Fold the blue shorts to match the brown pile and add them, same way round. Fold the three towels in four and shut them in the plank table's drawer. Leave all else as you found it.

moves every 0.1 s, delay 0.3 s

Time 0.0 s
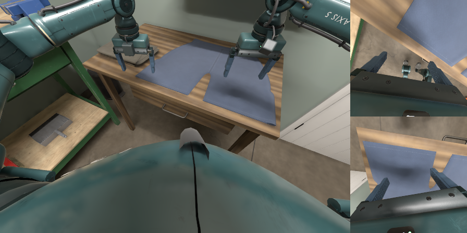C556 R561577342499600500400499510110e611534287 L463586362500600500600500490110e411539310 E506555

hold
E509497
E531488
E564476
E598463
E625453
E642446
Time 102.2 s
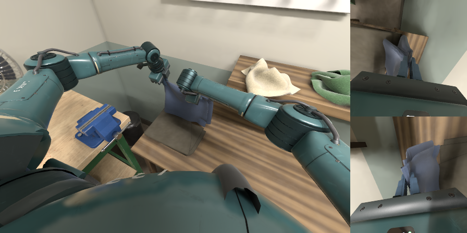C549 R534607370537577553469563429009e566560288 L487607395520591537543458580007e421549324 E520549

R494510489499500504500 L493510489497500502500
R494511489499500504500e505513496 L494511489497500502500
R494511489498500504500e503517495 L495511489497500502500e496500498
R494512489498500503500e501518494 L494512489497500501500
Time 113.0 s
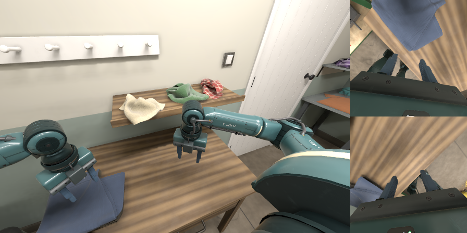C535 R515608332501600503596500474061e587570322 L430606300500600500554501584058e382548243 E471534

R499476503503492499500e499481506 L496484504501516500500
R499475503503492499500e497480506 L496483505500516500500
R499475504503491499500e499481505 L496483506500517500500
R499476504503490499500e500480504 L497483506500518500500
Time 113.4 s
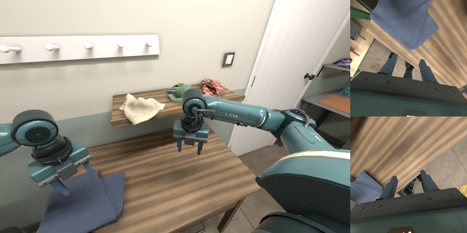C535 R515598333501600508599500485061e587562325 L429600301500600500571500570058e382545243 E471534

R498476505504490500500e499479503 L497483507500518500500
R497476507505491500500e498481503 L497484508500518500500
R496476509505491500500e497482503 L496484509501518500500
R494475512505491501500e495486503 L496484512504518500500
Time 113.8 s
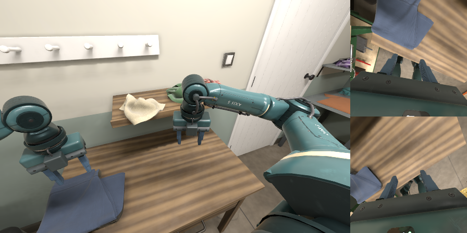C535 R515588334500599513600500499061e586554327 L427592304501600500587499550058e383542244 E471534

R492475516505491501500e496484502 L497483514507518500500e500497500
R490476519505490501500e495482503 L497483517509517500500e500493499
R489477522506490501500 L497483519510517500500
R488479524506491501500 L497483522510517500500
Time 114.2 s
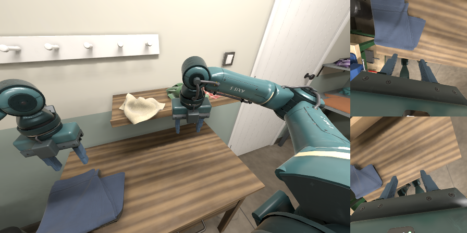C535 R512577339497598520599500512061e585547328 L426585309501600505597498525058e383540245 E471534

R487482525506491501500 L497483524509517500500
R486487525505491501500 L497485526509517501500
R486490525505491502500 L498487527509517501500
R487495524505491502500 L498489528509517500500
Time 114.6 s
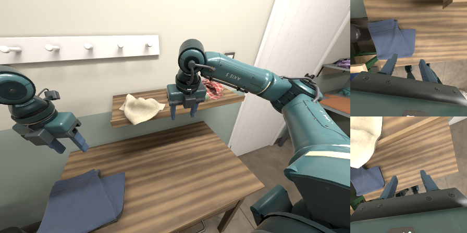C535 R507569349493596527597500526061e581543329 L424578318504598518600496500058e384538245 E471534

R487499522504492501500 L498492528509516500500
R486501522503492501500 L499495528509515499500
R486501522502493501500 L500497529510514498500
R487501523502493501500 L501499531510513496500
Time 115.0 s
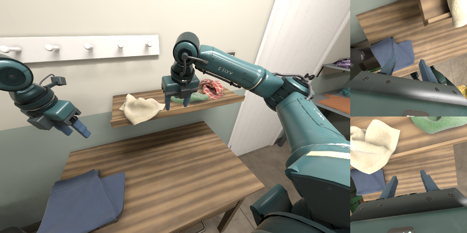C535 R502566359487594532592499538061e577542331 L423574329509595529597498475058e386538248 E471534

R486502522502493501500 L502500533510511495500
R486502522502494502500 L504501534510510495500
R486503521502494502500 L505501534510510495500e512508515
R487503520502494501500 L505501533509509495500e514507516
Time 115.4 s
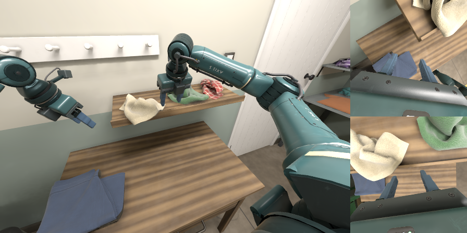C535 R496566369482593533588500548061e572543333 L423573342520590539590498457058e389542252 E471534

R488503519502495501500 L505501532508509496500e517507517
R489503518502495501500 L504503530507508496500e519506518
R490503515502496501500 L504502526507507497500
R494502509 L502501516
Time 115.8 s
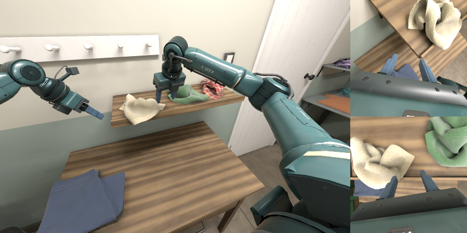C535 R490567377478591534584500555061e567544334 L425573356533583546583499444058e395545259 E471534

R498501503500499500500 L501500505502501499500
L500500500
hold
R500500500500500500497 L500500499
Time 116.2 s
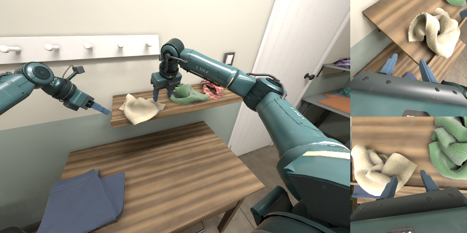C535 R487568382476591534581500558061e565544335 L426574364538578549579500439058e400547264 E471534

R498500502499500499500 L499500491499501501500
R496500504498500498496 L499501481499503501500
R493501506497500498500 L498501474499505501500
R492501507497501498500 L498500471499506501500
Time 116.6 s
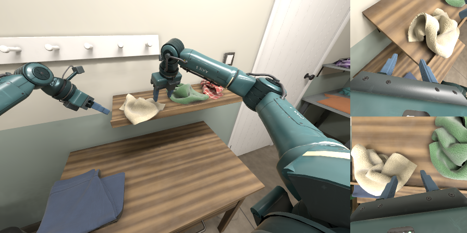C535 R487568382476591533581500558061e564544335 L426574362538579549579500438058e398547263 E471534

R493502507496500497500 L500500469499506501500
R494503506496500497496 L501501467498506501500
R494504506496500497500 L502501465498507501500
R494505506496500497500 L504500465498507501500e484501478
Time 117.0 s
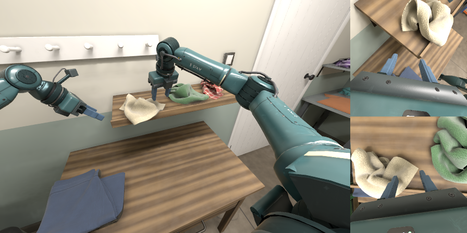C535 R484569385480594529581500558057e557543336 L426574350540580545574501433058e390549255 E471534

R495505505495500496500 L507501465499508501500e485500478
R496505504495501496496 L510502466499508501500e488499482
R496506503496501497500 L511505467499509501500
R498507501496500497500 L512507467499510500500
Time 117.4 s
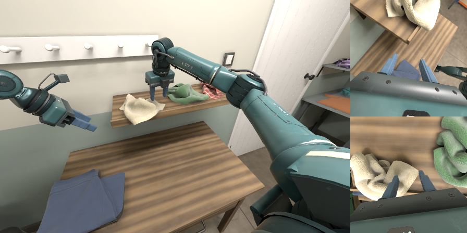C535 R482571388485597521581500558049e550542336 L428575334543581538565501424058e383550245 E471534

R499507500496500497500 L512510469499510500500
R500507500497500498500 L512512470499509500500
R500510500498500499500 L511513472500509500500
R501512501499500499497 L509514475500508499500
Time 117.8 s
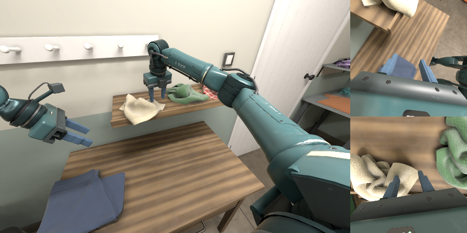C535 R481574388489598516582500558049e544541336 L433578322547582532556500417058e379552238 E471534

R500512501 L508513478500507499500
R500511500 L507511482500506500500
R500507500 L504506489
R500503500
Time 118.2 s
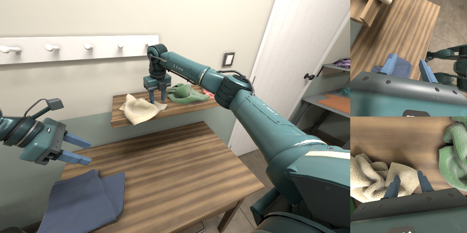C535 R481578388490599514582500558046e543543336 L437583311551582527546500411058e377556231 E471534

hold
hold
hold
hold
R502501498
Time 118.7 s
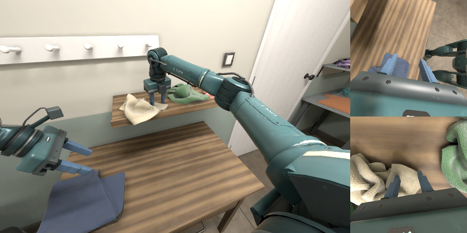C535 R481580388490598514582500558046e544544336 L438585308551582525544500410058e377557230 E471534

R505502493
R506503491
R504503495500500500500
hold
R500503500
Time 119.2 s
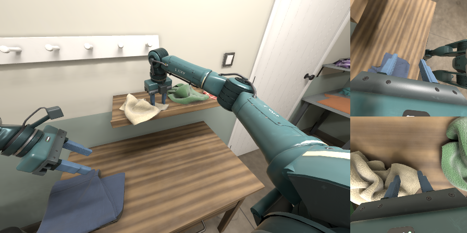C535 R482580386490598515582500558046e547545336 L438585308551582525544500410058e377557230 E471534

R500503500
R500504500
hold
R500504500
hold
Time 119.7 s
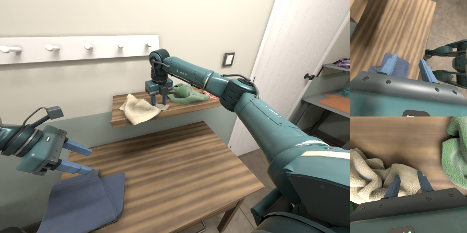C535 R482581386489598515582500558046e548545336 L438585308551582525544500410058e377557230 E471534

hold
R500505500500500499493
hold
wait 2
R502505501500500499494
